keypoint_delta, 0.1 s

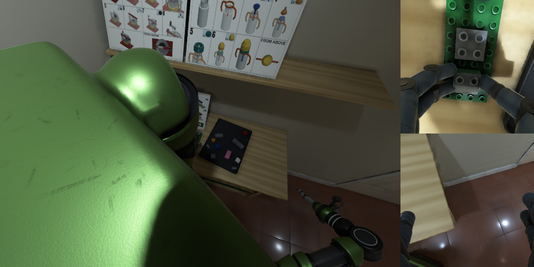R 586 752 61, 43 76 49, 83 -12 -54, 126, tips 0 -75 146, 12 74 147, -12 74 147. L -49 930 463, 1 99 14, 95 3 -31, 25, tips 0 21 143, 12 -21 146, -12 -21 145. Base. Head 58 59. Camera 1806, 0 86 51, 100 0 0

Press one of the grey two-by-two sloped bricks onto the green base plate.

R500500502500500499500499499 L497517491490497517518498507t500474489i500523491m500520494 B500500500
